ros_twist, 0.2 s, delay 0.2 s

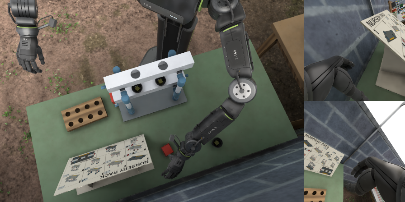R 553 -279 479, 24 9 -97, 91 33 26, 24, tips 13 21 104, 18 57 105, 3 58 105, -10 58 102, -23 60 92. L 653 307 148, 22 -25 -94, -97 -13 -20, 81, tips 12 9 104, 18 -87 105, 3 -88 106, -11 -88 102, -23 -87 86. Base. Camera 647 228 1215, -22 -12 -97, -46 89 0

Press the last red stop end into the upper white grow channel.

right_twist: {linear: {x: -0.002, y: 0.000, z: 0.001}, angular: {x: 0.00, y: 0.00, z: 0.00}}
right_gripper: {position: 0.024}
right_thumb: {thumb_x: 0.000, thumb_y: 0.000, thumb_z: 0.000}
right_index: {index_x: 0.000, index_y: 0.000, index_z: 0.000}
right_middle: {middle_x: 0.000, middle_y: 0.000, middle_z: 0.000}
right_ring: {ring_x: 0.000, ring_y: 0.000, ring_z: 0.000}
right_little: {little_x: 0.000, little_y: 0.000, little_z: 0.000}
left_twist: {linear: {x: -0.071, y: -0.027, z: -0.053}, angular: {x: 0.63, y: -0.07, z: -0.22}}
left_gripper: {position: 0.081}
left_thumb: {thumb_x: 0.000, thumb_y: 0.000, thumb_z: 0.000}
left_index: {index_x: 0.000, index_y: 0.000, index_z: 0.000}
left_middle: {middle_x: 0.000, middle_y: 0.000, middle_z: 0.000}
left_ring: {ring_x: 0.000, ring_y: 0.000, ring_z: 0.000}
left_little: {little_x: 0.000, little_y: 0.000, little_z: 0.000}
cmd_vel: {linear: {x: 0.000, y: 0.000}, angular: {z: 0.00}}
